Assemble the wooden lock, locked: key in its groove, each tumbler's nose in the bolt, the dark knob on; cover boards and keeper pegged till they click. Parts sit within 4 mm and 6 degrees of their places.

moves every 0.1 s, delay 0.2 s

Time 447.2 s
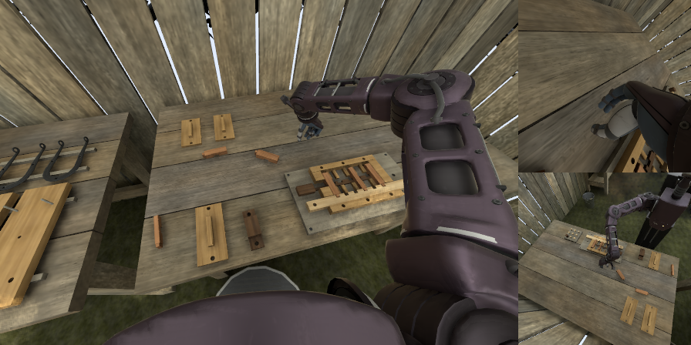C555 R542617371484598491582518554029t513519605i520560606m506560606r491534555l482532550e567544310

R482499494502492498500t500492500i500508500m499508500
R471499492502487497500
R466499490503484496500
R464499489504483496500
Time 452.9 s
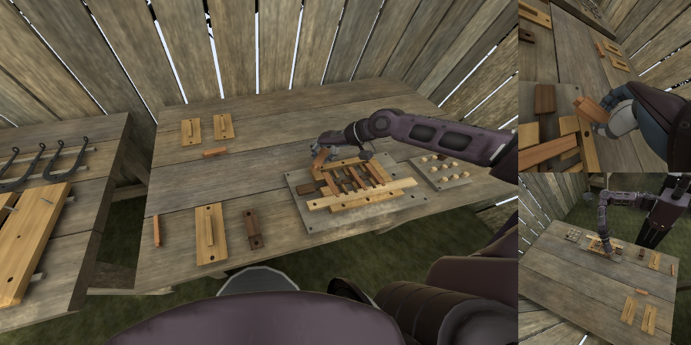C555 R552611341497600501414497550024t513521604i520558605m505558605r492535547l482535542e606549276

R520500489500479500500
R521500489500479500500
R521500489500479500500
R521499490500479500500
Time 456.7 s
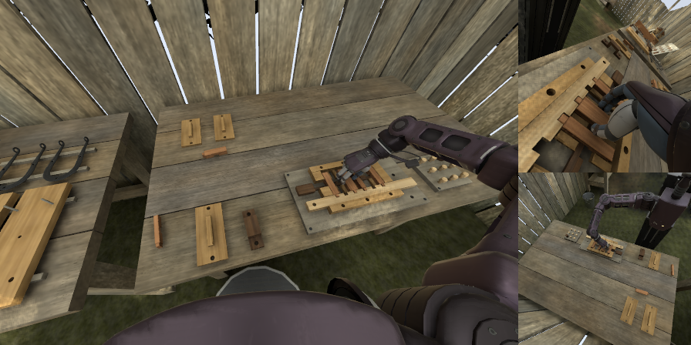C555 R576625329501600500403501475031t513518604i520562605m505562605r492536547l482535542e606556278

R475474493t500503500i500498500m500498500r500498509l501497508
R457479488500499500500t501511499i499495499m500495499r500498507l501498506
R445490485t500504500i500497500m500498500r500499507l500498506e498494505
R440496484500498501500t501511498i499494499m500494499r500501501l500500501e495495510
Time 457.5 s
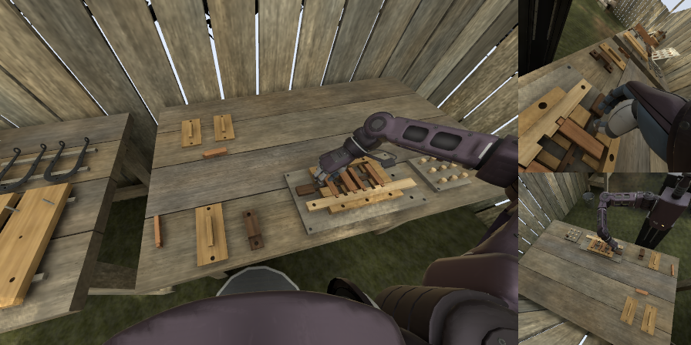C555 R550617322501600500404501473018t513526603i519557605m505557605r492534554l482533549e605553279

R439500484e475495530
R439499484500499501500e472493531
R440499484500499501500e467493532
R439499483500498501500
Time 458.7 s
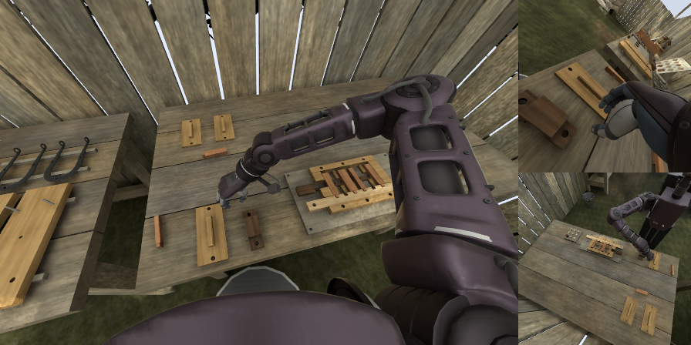C555 R476617303501600500405501468028t512519605i520560605m505560606r492534556l482533550e554546314

R440499483501499501500
R440500483
R439500484500499501500e446518494
R440501484500498501500e451530492
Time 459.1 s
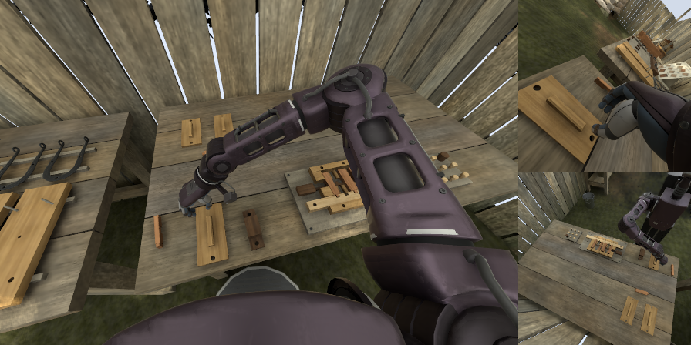C555 R456617297501600500406501466028t512519605i520560605m505560606r492534556l482533550e536545315

R446505486
R459511489e467541488
R474512494e483535491
R489508497e494524495
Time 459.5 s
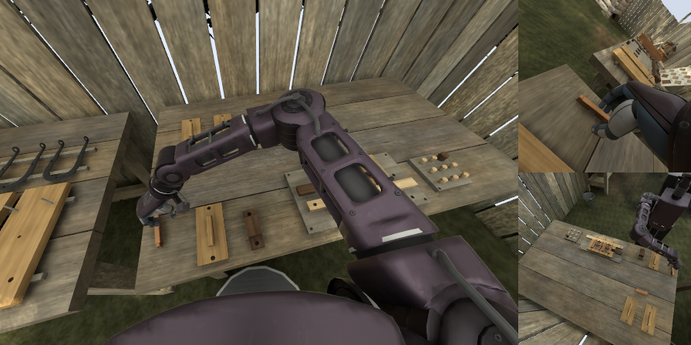C555 R433617291500600499407500464028t512519605i520560605m505560606r492534556l482533550e516554312

hold
hold
hold
hold
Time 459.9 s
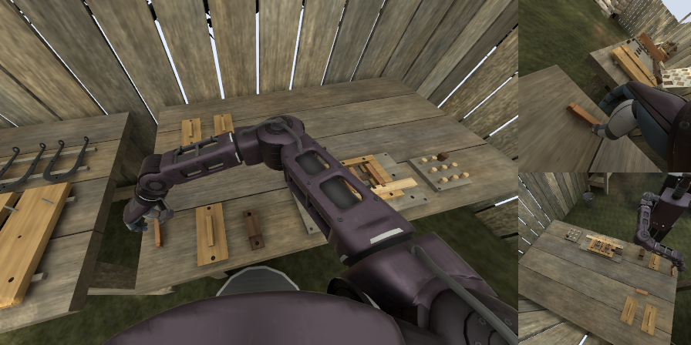C555 R426621289500600500407500464029t512519605i520560605m505560606r492534556l482533550e511563309

hold
R500500500
R501501500
hold
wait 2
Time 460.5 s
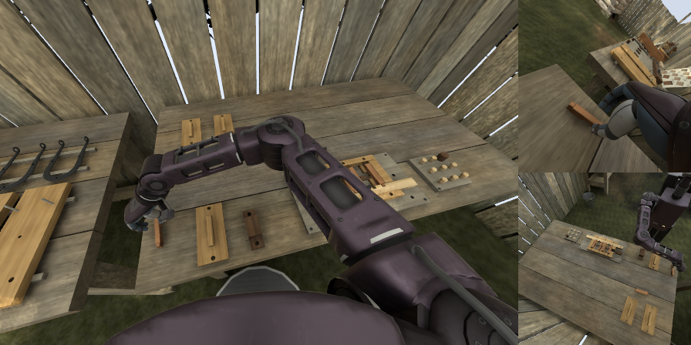C555 R426621289500600500407500464029t512519605i520560605m505560606r492534556l482533550e511564309

R497510498t500502500m500499500e497512497
R494521496500499500500t501506499i500499500m500497499r500500499l500500499e495525493
R494527496t500502500i500498501m500498500r499500500l501500500e495532491
R497524497t500505499i500499500m500497499r500500499e497530491
R499515499t500499500i500498500m501500500r500500501e500517495
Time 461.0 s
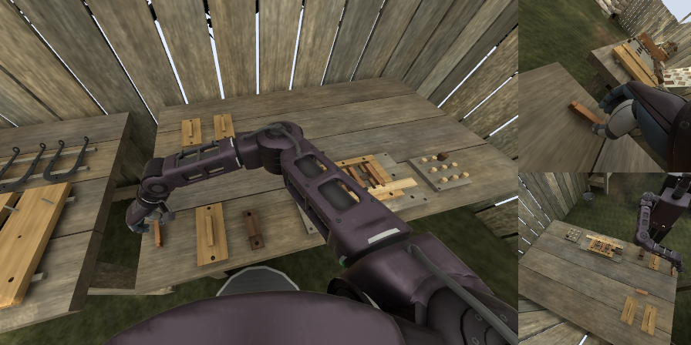C555 R425625289500600500407500464026t512520605i520560605m505559606r492534556l482533550e510568308

Rm500501500e500507498
R500500500501500500500m500501500
Rt500503500i500495500m500495500
Rm500495500
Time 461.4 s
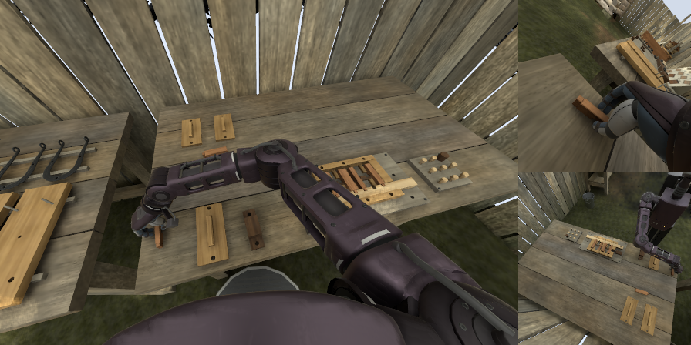C555 R424631288500600500407500463023t513523604i520558605m506557605r492533556l483533550e510576306

R500500499t500504500i500495500m500495500r500500499
Rt500503500i500495500m500495500
Rt500503500i500495500m500495500
Rt500503500i500495500m500495500
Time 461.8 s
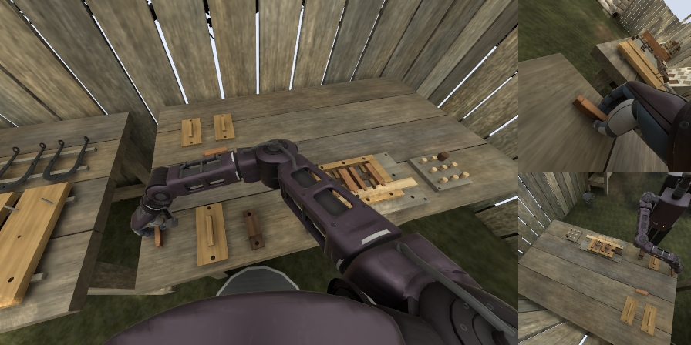C555 R424631288500600500407500463016t513525604i520553605m506553605r492533556l483533550e510575306

Rt500499500i500494500m500495500
Rt500503499i500498499m500499499
Rt501509497i499497498m499497498r500501498l500500498
Rt501513497r500500497
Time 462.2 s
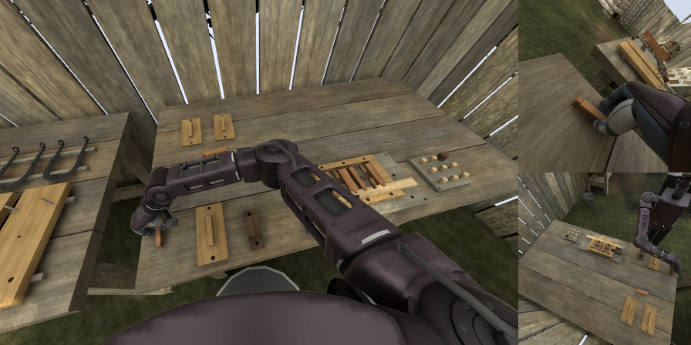C555 R424631288500600500407500463011t513526605i520549606m506549606r492533555l483533550e510575306

R500498499i499497499m500496498l500500498
R500486499t501510497i499495498m500496498r500500498l500500498e502498501
R501471500t501508497m500495498r500500498l500500498
R508458502r500500498
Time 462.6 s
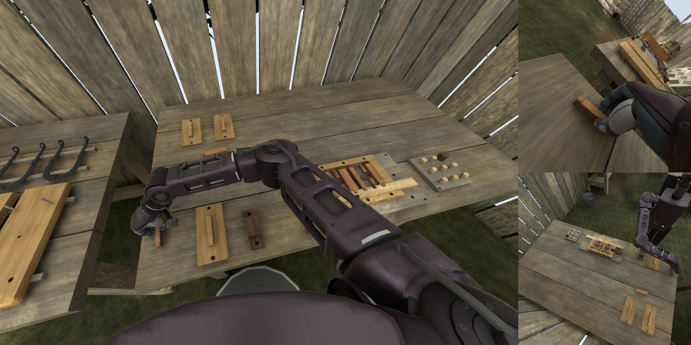C555 R424631288500600500407500463009t513528604i520549605m505549605r492534553l483533548e510575306

R518454505r500500498l500500498
R534465509500501499500
R548480513t500509498i500496499r500500498l500501498
R556492515500502500500
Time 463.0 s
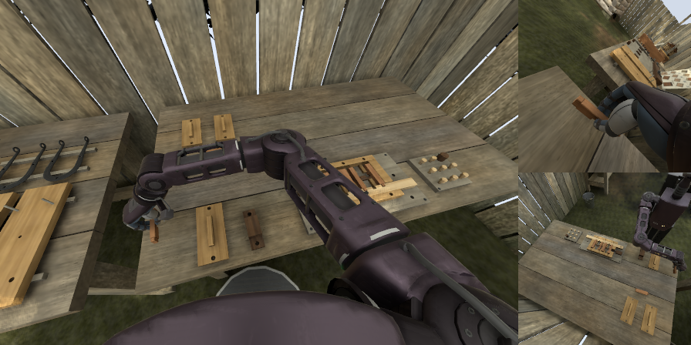C555 R427617289500600501407500463009t513527604i520549605m505549605r492533551l482533546e514569309

R558498515e559495509
R558501515500502499500r499501499l500501499
R558501515
R558501516
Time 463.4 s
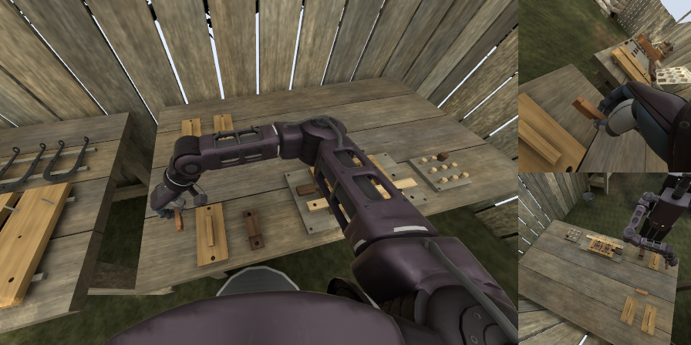C555 R447612295500600501406500465009t513527604i520549605m505549605r492533549l482534544e534566314

R558501516499501499500r500501499l500501499
R559501516500502499500
R558501515500502499500
R557500515e553494478
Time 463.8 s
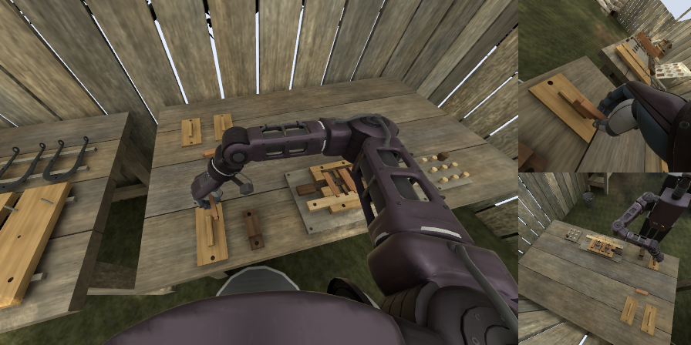C555 R470611301500600501406501467009t513527604i520549605m505549605r491535548l482535543e557565313

R557500515500501498500
R557500515500502498500t501509497r500501499
R557501516
R557500516
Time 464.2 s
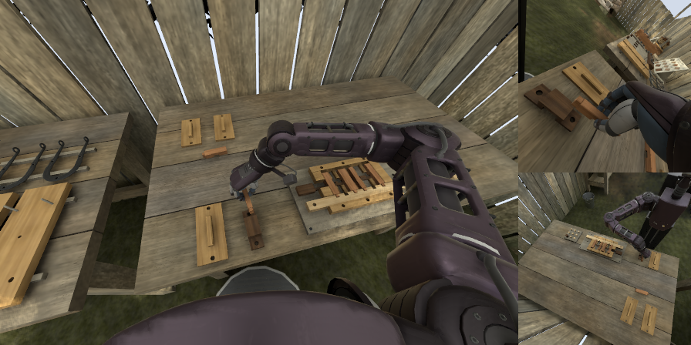C555 R493612307501600501405501469009t513527604i520549605m505549605r492535548l482536543e578564304

R557500516500501499500
R557500515500502499500
R557500516500502499500e526493471
R557500516500502499500e522492473
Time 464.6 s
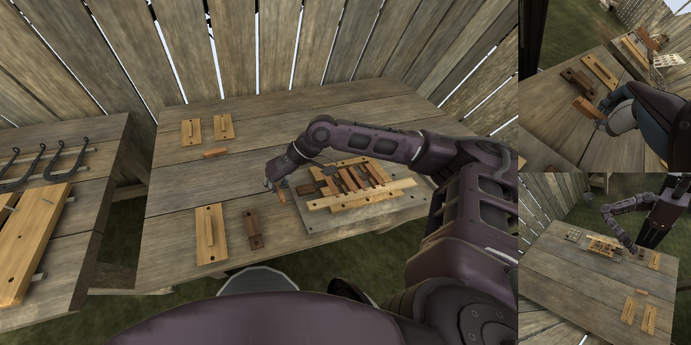C555 R516612314502600501404502471009t513527604i520549605m505549605r492536547l482536543e594563292

R557499516
R557499516500501499500
R557500516500501499500
R556503515500502499500
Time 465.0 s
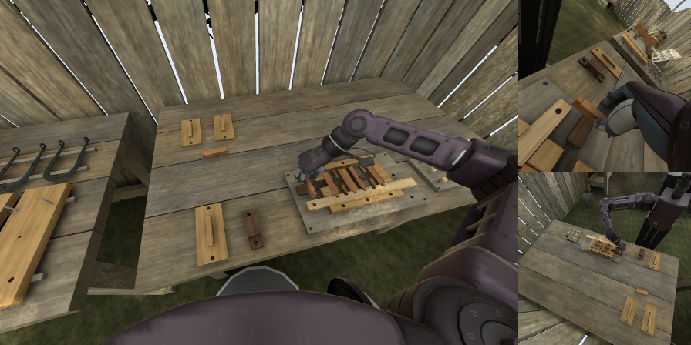C555 R539612320502600501404502473009t513527604i520549605m505549605r492536547l482536543e603561281

R554507515
R540515511
R524522507500501498500
R510517503
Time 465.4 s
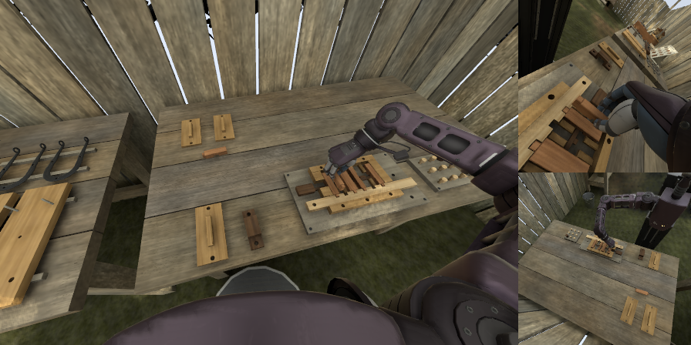C555 R561613326502600501403502475009t513527604i520549605m505549605r492536547l482536543e607560275

hold
hold
R498500499
hold
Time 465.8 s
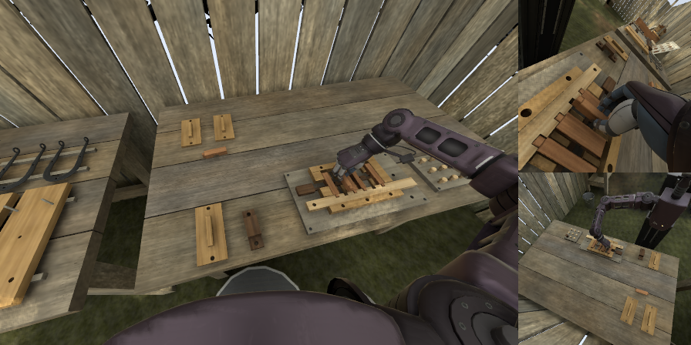C555 R568619328504600501403504476009t513527604i520549605m505549605r492536547l482536543e607562275

R498503499
R497508499501500500500
R495510498500500501500i498495498
R494507498500500503500
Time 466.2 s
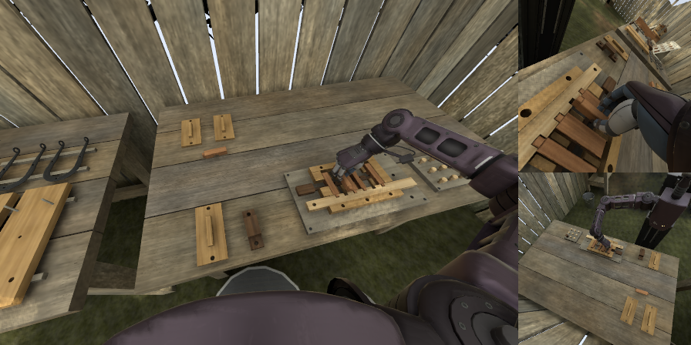C555 R568620328504600501403504476009t513527604i520549605m505549605r492536547l482536543e607562275

R496505497499500507500
R500506497498500511500e500503499
R503507497498500509500
R504505499500500502500
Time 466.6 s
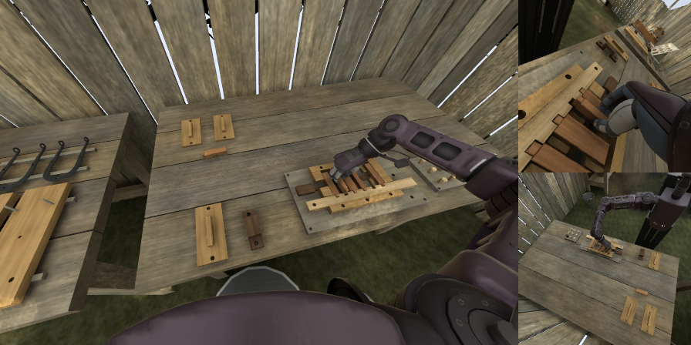C555 R566623328499600501403500476009t513527604i519548605m505549605r492536547l482536543e607564275

R501503499501500495500
R498501499502500492500
R496500499502500494500
R497499499501500497500
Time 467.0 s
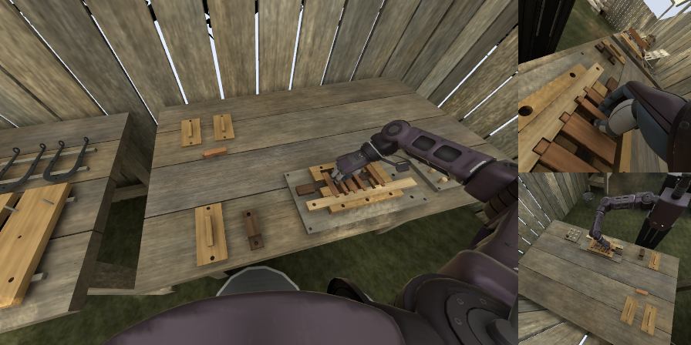C555 R567625327494600499403495476009t513527604i519549605m505549605r492536547l482536543e606564275

hold
hold
hold
hold
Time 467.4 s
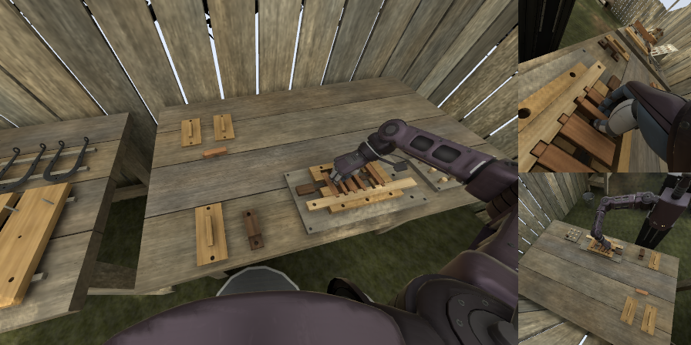C555 R567625327500600501403500476009t513527604i519549605m505548605r492536547l482536543e607564274

R498500499
hold
hold
Ri500496499
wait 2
Rt500505499i500498500m500499500
Rt499500500i499500500m500501500
Rt500498500i499502500m500502500
Rt500497500i500504500m500504500
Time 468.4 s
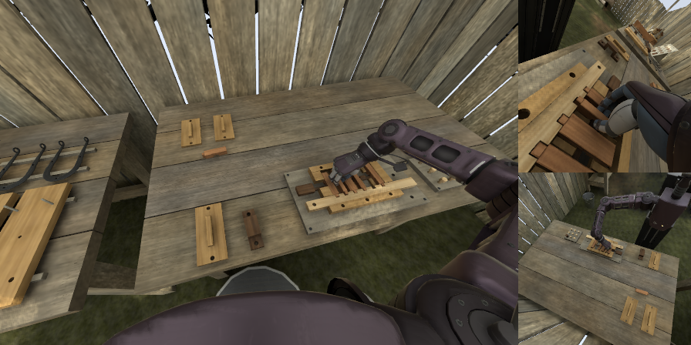C555 R566625327500600501403500476009t513526604i520548605m505548605r492536547l482536543e607564274

Ri500504500
hold
Rt500499500i500502500m500504501
Ri500502500m500505502
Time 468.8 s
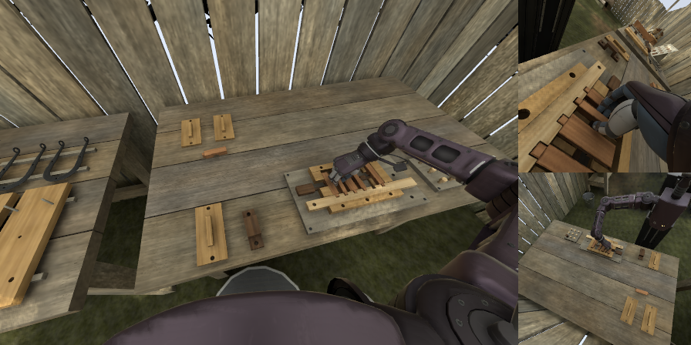C555 R566625327500600501403500476014t512523604i519551605m505548604r492536547l482536543e607564274

R495493500500501500500t500498500i500503500
R489481502500503500500m500506502
R477475507500508499500t500488500i500515501m500520501r500500502l500498502
R463480513500515499500t500490500i501513501m500515500r500499503l500499502
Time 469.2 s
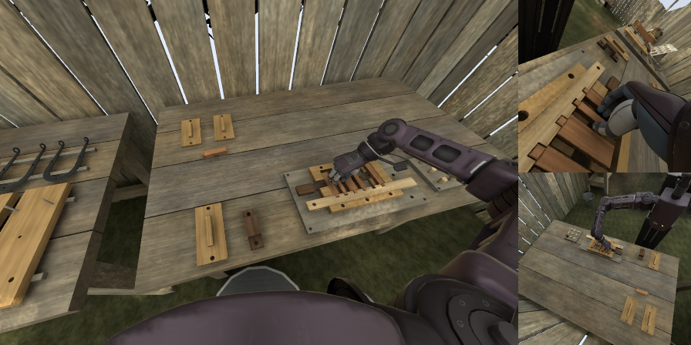C555 R565624327500600501403500477017t512522604i519552605m505552605r492536547l482536543e607563274

R452490517500519500500m500510499r500498506l500499504
R448496519500520501500r500499503l500499502e489500518
R447499518500520501500m500499500l501498503e485499523
R447499518500521500500r500500502l501499503
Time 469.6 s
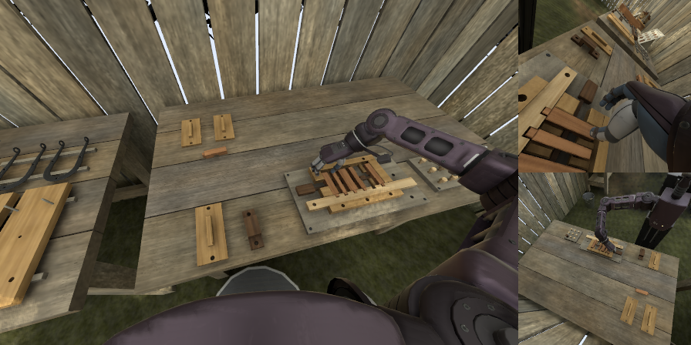C555 R551617332501600501400501496041t512513604i520565606m505567605r492534551l481534546e605562278

R447500518500521500500l501500503
R446500518501521500500
R446500518501521500500r500500502
R447499518501521500500l500500501
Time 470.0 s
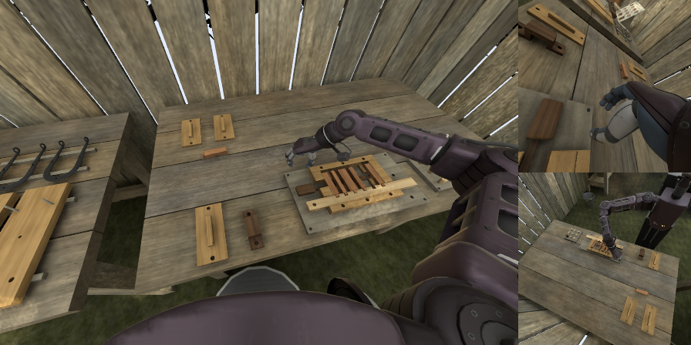C555 R531617340501600500403501524041t512512604i520566606m505566605r492534553l482533549e599562287

R448500518500521500500
R447500518501521500500
R447500518501521500500e458501528
R447499518501521500500e455500526
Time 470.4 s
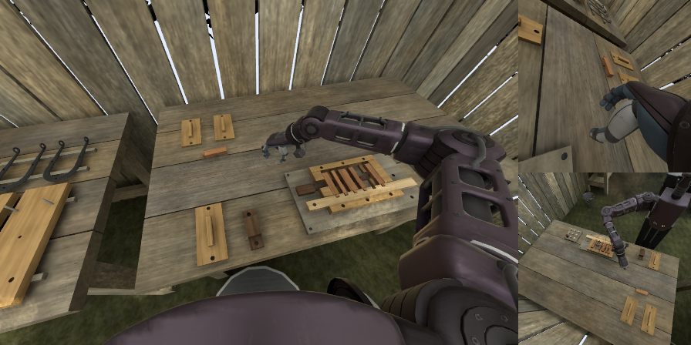C555 R511617347501600499413501550041t512512604i520566606m505566605r492534555l482533550e587562298

R448500518501521500500
R448499518501521500500
R448500518500521500500
R448500518500521500500
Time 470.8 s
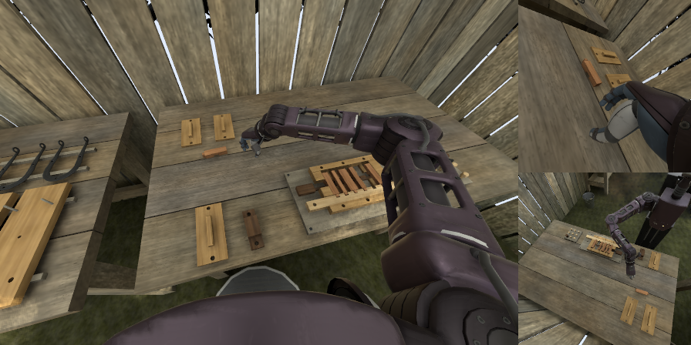C555 R490617354500600500430500572041t512512604i520566606m505566605r492534555l482533550e569563309

R447501518501521500500
R447501518501521499500
R453505516501519499500
R463511512501515499500e444504495
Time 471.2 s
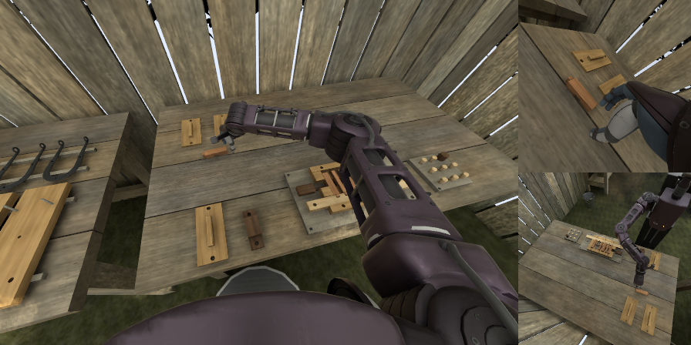C555 R470617361500600499453500588041t512512604i520566606m505566605r492534555l482533550e547565314

R477512507501510500500
R490507503
hold
hold
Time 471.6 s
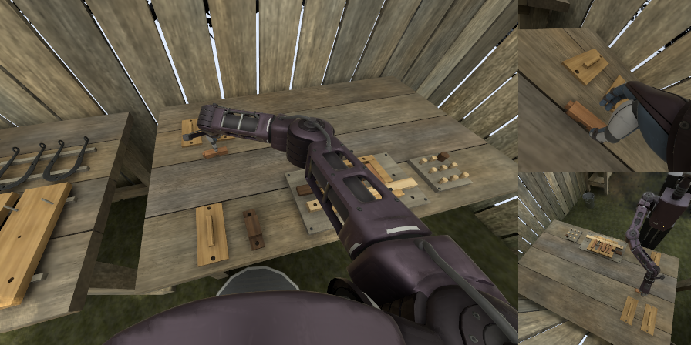C555 R457621366500600500469500595041t512512604i520566606m505566605r492534555l482533550e526567313

hold
hold
R500500500
hold
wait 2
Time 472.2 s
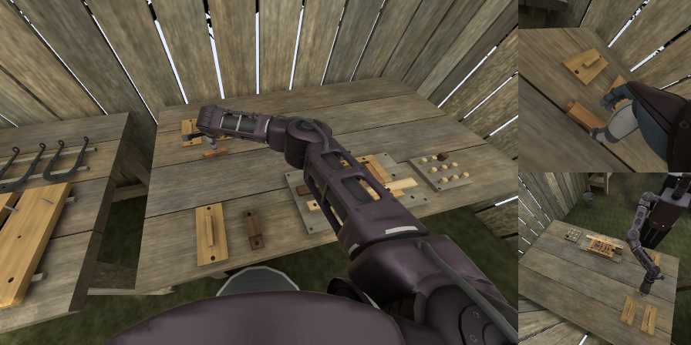C555 R457621366500600500470500595041t512512604i520566606m505566605r492534555l482533550e524567313

R498510500t501503500i500498499m500498499
R496521500t501508499i500495499m500496499r500500499l500500499
R496527500t500502500i500498500m500499500r500500501l500499500
R497523500t500506500i500497500m500497500r500500499l500500499
R499514499t500498501i500501501m500500501r500500501l500500501
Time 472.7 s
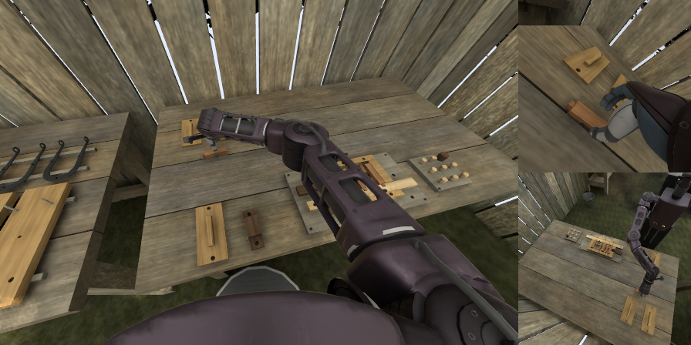C555 R456625366500600500470500595037t513515604i520564605m505564605r492534555l482533550e523570312

Ri500501500
Rt500497500m500501500
Rt500506500i500493500m500494500
Rt500504500i500496500m500497500
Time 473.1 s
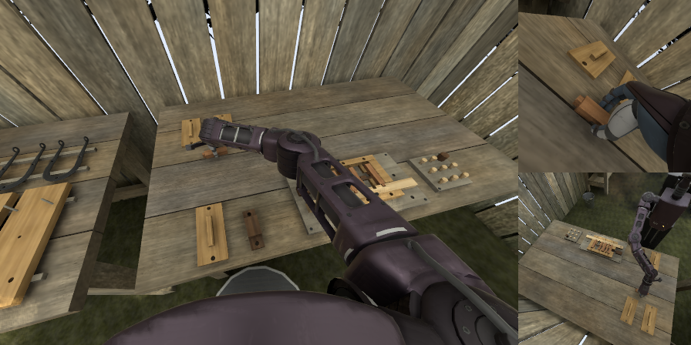C555 R456631366500600500470500595034t513516605i520563606m505563605r492534555l482533550e521573310

Rt500507499m500497499r500500499l500500499
Rt500505500i500494500m500495500r500499500
hold
Rt500503500
